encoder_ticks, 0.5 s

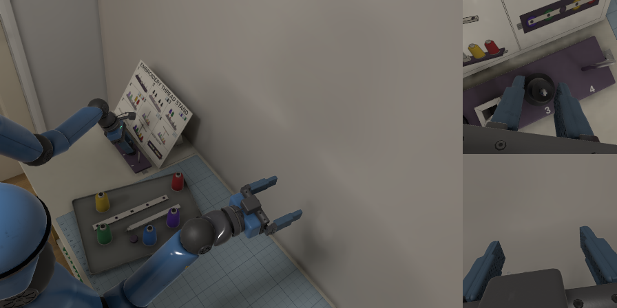R joints 10 8 132 0 -45 0, 614 -309 519, 98 -17 9, -17 -99 0, 94. L joints 31 23 61 27 -73 110, 583 408 45, 39 -26 -88, -55 -83 1, 37. Torso joints 770. Base. Camera 111 -554 1198, 52 45 -73, 77 -62 17
2162,2139,3550,2051,1535,2047,94,2402,2307,2740,2350,1218,3297,37,770,0,0,2048

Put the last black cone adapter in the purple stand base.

2163,2139,3550,2052,1536,2046,94,2384,2279,2900,2329,1105,3370,37,771,0,0,2048
